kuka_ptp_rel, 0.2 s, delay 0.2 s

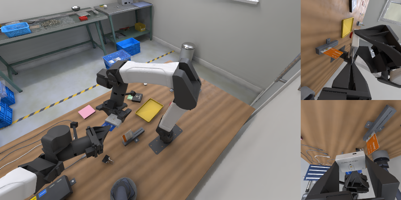R joints 26 -12 115 71 57 -91, 254 -142 929, -16 53 -83, -88 -46 -13, 70. L joints 58 -10 144 -20 56 -100, 225 -83 945, -9 -94 -34, 5 -35 94, 0. Camera -101 -50 1442, 50 -42 -76, -65 -76 0

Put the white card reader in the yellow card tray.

R: PTP_REL {A1 0.00, A2 0.00, A3 0.00, A4 -0.02, A5 0.95, A6 -0.61}
R: GRIP(59.3)
L: GRIP(26.0)
